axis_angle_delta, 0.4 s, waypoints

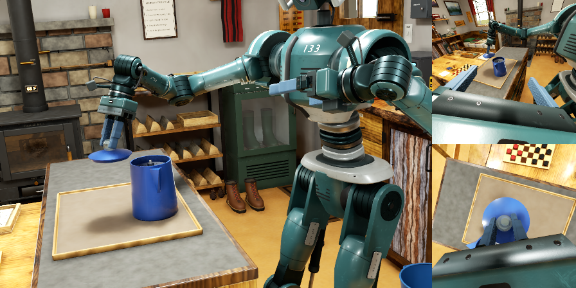R 614 -173 218, 40 12 -91, 28 -96 0, 30. L 349 291 360, 23 -95 -21, -93 -16 -32, 110. Base. Camera 956 1094 525, -45 -86 -25, -88 48 -7

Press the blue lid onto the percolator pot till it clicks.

right position: -9.1 2.1 -0.2; rotation: 0.21 0.19 0.96 1.8; gripper: 0.0
base: 0.0 0.0 0.0
